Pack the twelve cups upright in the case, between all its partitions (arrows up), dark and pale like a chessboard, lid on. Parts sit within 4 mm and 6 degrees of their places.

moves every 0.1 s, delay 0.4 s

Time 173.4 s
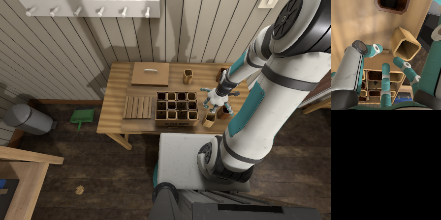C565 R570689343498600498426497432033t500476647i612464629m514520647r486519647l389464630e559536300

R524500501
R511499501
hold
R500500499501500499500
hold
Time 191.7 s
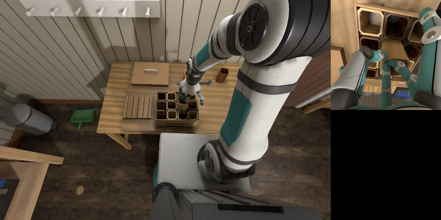C565 R531681354497600499429497430007t500490644i589471645m506510644r494510644l405469643e542534297

Ri509497494l497499498
Ri508497494l497499498
Ri508497495l497499498
Ri507498494l497499498
Ri506498495l497499497
Ri503499497l497499497
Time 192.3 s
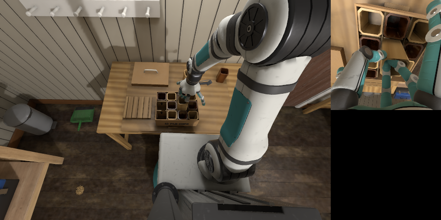C565 R531681354497600499429497430007t500490644i599468639m506510644r494510644l402468641e542534297

Ri504499497l497499497
Rl497499497
Rl497499497
hold
Ri500500499
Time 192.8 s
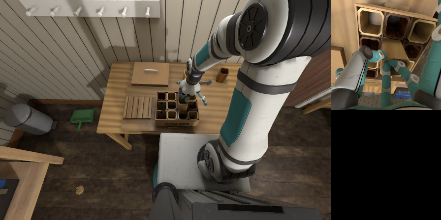C565 R531681354497600499429497430007t500490644i609464631m506510644r494510644l399468639e542534297

Rl497499498
R501499498
hold
Ri501499499l497499498
Rl497499497
Rl497499497
R502504499499500500500i501500499l497499497
R503515500498500502500l497499497
R503525500498500503500l497499497
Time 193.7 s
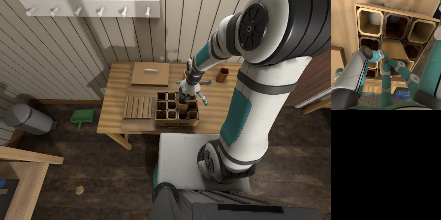C565 R531681354497600499429497430007t500490644i610464630m506510644r494510644l398467638e542534297

R502531500
R501528499l497499497
R501521498
R501512498500500500500l497499498
hold
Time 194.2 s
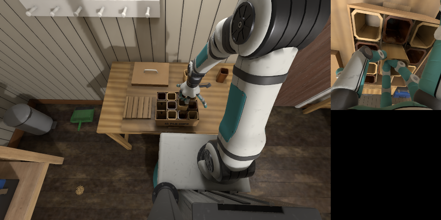C565 R531689354494600496429493430007t500490644i610464630m506510644r494510644l400468640e542537304

hold
Rt500508495l497499497
Rt500492503i499500502m505504502r495504502l489496490
R500501498t500487503m507507502r493506502l489496490
R499501498t500481504i500500501m509509502r491508502l488496490
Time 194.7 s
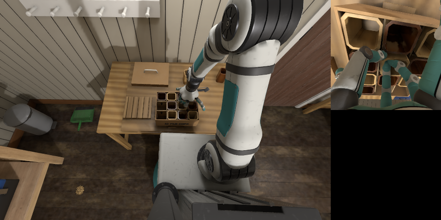C565 R531697354494600496429493430007t500490644i610464630m506510644r494510644l399467639e541543312

R499500498t500481504i502499498m509508501r492507501
R500500498t500481505l496499496
R500501498t500484504m501502500r499502500
R500500498t500485505i501500499m499500500
R501494499
R502486500t500487505m499499500
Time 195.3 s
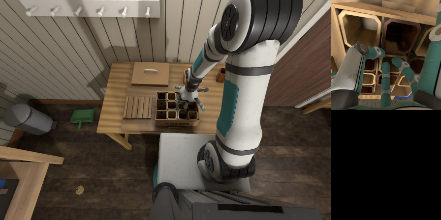C565 R531697353495600496429493430027t500481644i611464631m514518646r487518646l388464630e541543312

R505476503t500490504
R510471507t500495503
R522481518500502499500t500508499
R535495529500503499500t500511497
R541502534500503499500t500510497
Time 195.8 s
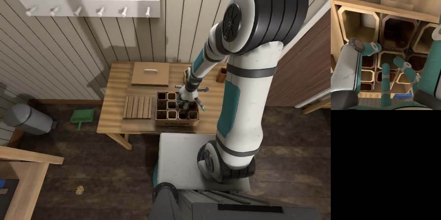C565 R530694352494600496429493430038t500469647i613463629m515520646r485520646l387464629e541541309

R542502535501503499500
R542502534501503499500
R542502533501503499500
R541501534501503498500
R541501534501503498500
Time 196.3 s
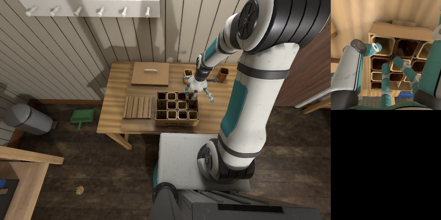C565 R544687364495600496427494432035t500474647i613463629m514520646r485520646l387464629e548540309

R541502534501503499500
R541502534501503499500
R541502534501503499500
R541502534502504499500
R541501534502504498500
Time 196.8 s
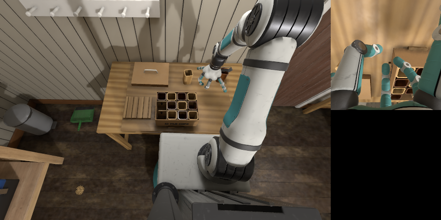C565 R567688384497600497423496437033t500476646i613463629m514519646r485520646l387464629e558549320

R541501534501503498500
R539502533501503499500
R537502530501503499500
R528501523
R519500515501501499500
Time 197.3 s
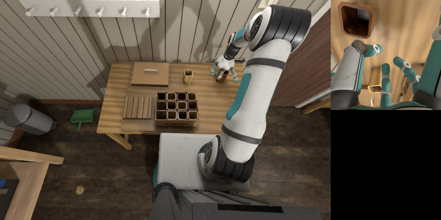C565 R590690404498600499419498442033t500476646i613463629m514519646r485520646l387464629e568562329

R509499507
hold
hold
hold
hold
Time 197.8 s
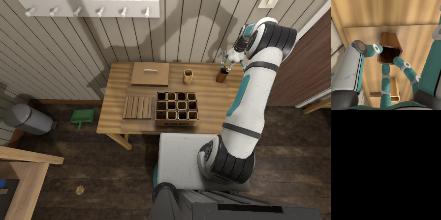C565 R607691418499600499416499445033t500476646i613463629m514519646r485520646l387464629e576577336

R499499499
R498499499
hold
hold
hold
R500506500
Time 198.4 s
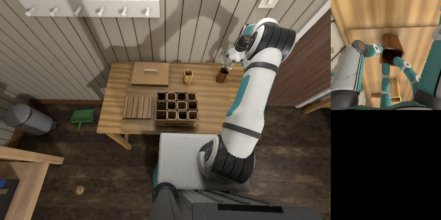C565 R608691419500600500416500445033t500476646i613463629m514519646r485520646l387464629e576577336

R500512500501501500500
R500513499
R500510499
R500509499
R500508499
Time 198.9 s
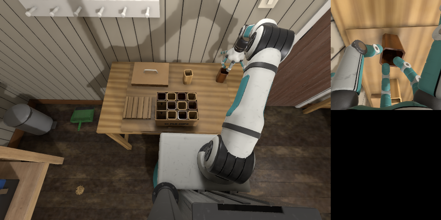C565 R607693419500600500416500446033t500476646i613463629m514519646r485520646l387464629e576578337

R500504499
hold
hold
Rt500501500m499499500r501499500
Rt500505500m497496500r503496500
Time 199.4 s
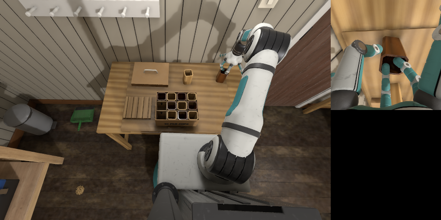C565 R607699419500600500416500446033t500476646i613463629m514519646r485520646l387464629e577582338

Rt500508500m495494500r505494500
Rt500510500m494492500r506492500
Rt500504498i499500501m498497498r502497498l501500501
Rt500508495i497501503m496494496r504494496l504501504
Rt500512492i495502505m494491493r506491493l506502505
Rt500512493i494502505m494491494r506491494l506502505
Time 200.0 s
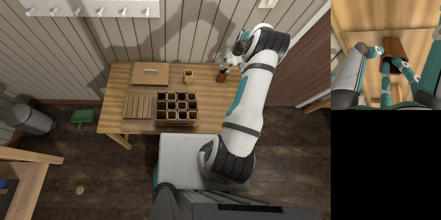C565 R607699419500600500416500446022t500482647i613463629m511516647r489516647l387464629e577582338

R500498499t500510494i494502505l506502505
R500489499i494502505m496493496r504493496l506502505
R499477498i494502505l506502504
R497463497i494502504l506502504
R493454494500499500500i494502504l506502504
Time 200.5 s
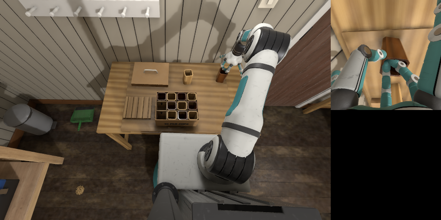C565 R607699419500600500416500446008t500488643i607465634m506510643r494510643l393465634e577582338

R486451489i494502504l507502504
R477455483499499501500i493502504l507502504
R468464476499498501500
R463474471499498501500l504501502
R459484468498498501500i497501501
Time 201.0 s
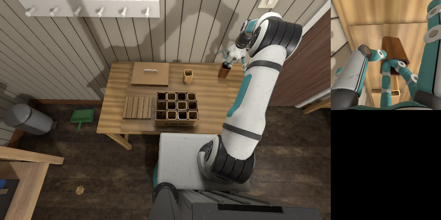C565 R605682418500600501416501446007t500489643i599468640m506510643r494510643l402468641e574572334

R458492467498497501500
R457498467i497501501l502501501
R457500467499498501500
R457501467499497502500
R457501467499497502500
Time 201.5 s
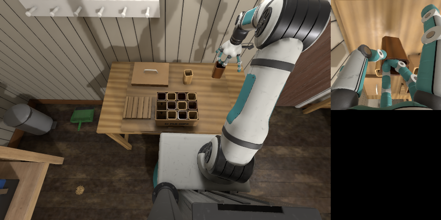C565 R586667403499600499418499442007t500489643i592470644m506510643r494510643l409470644e565552321

R457501467499498501500
R457501467499498501500
R457501467499498502500
R457501467499498502500
R458501467499497501500
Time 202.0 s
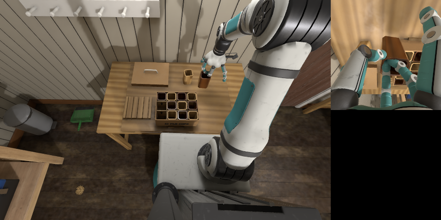C565 R561668385498600498421497439007t500489643i590471645m506510643r494510643l410471645e554541309

R458501466498497501500
R457501467499498502500
R457501467499498502500
R458500467499498502500
R458500467499498502500
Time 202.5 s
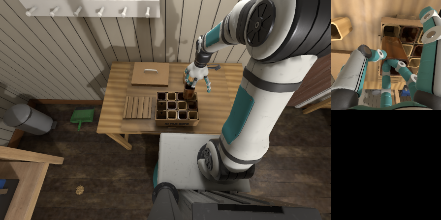C565 R537669367497600496424495435007t500489643i590471645m506510643r494510643l410471645e546534298

R459501468499498502500
R463501471499498502500
R471500477499498501500
R481500484
R491499492
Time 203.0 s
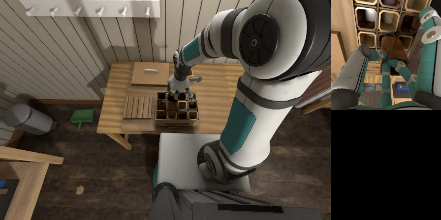C565 R513670349495600495427493432007t500489643i590471645m506510643r494510643l410471645e539531289

hold
hold
R501499500500500501500
hold
hold
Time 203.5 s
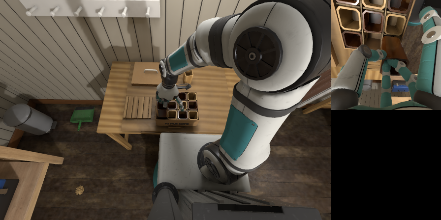C565 R501670340494600494428492431007t500489643i590471645m506510643r494510643l410471645e536530285

hold
hold
R502499500
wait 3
R501503498499499501500
R501506498499499502500
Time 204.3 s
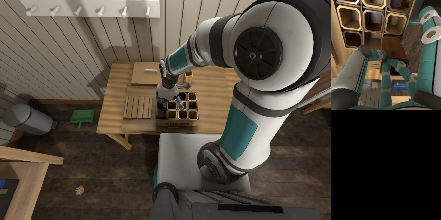C565 R501670340493600494428491431007t500489643i590471645m506510643r494510643l410471645e536530285

R500507498499499502500
R500507497
R498506496500500501500
R496506494
R498508495501500500500
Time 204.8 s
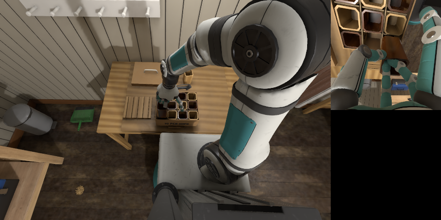C565 R501672340492599493429489430007t500489643i589471645m506510643r494510643l410471645e536531286

R500509498501500499500
R501510499501500499500
R501510499502499499500
R501507499
hold
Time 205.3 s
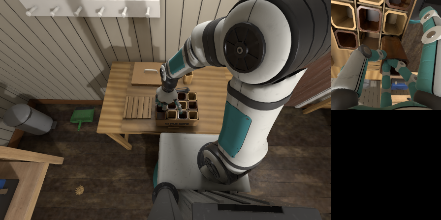C565 R499676338491599493430489430007t500489643i590471645m506510643r494510643l410471645e534532289

hold
hold
Rt500510494i508497495l494498496
Ri509497495l492497496
Ri509497495l492497495
